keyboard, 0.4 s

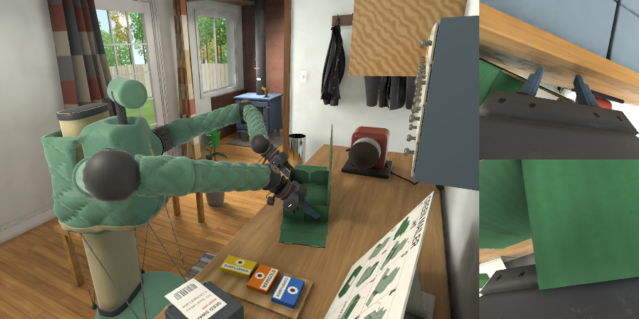R 235 537 925, 76 64 -8, 24 -16 96, 2. L 221 545 1267, 69 63 -34, 37 9 92, 60. Base. Camera 570, -1 34 94, 100 4 0

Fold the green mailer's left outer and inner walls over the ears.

R> d1 w4 k8 j2 x2 L> d14 r5 s18 k5 e7 j6
